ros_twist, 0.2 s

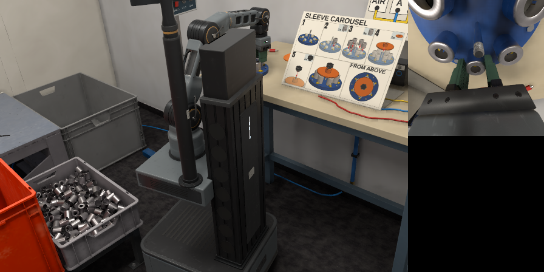R -49 -479 902, 0 0 -100, 85 -52 0, 33. Base. Camera -794 1132 1543, 49 -72 -50, -85 -51 -9

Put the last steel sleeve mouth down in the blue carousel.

twist: {linear: {x: -0.001, y: -0.001, z: 0.005}, angular: {x: 0.00, y: 0.00, z: 0.00}}
gripper: {position: 0.048}
cmd_vel: {linear: {x: 0.000, y: 0.000}, angular: {z: 0.00}}
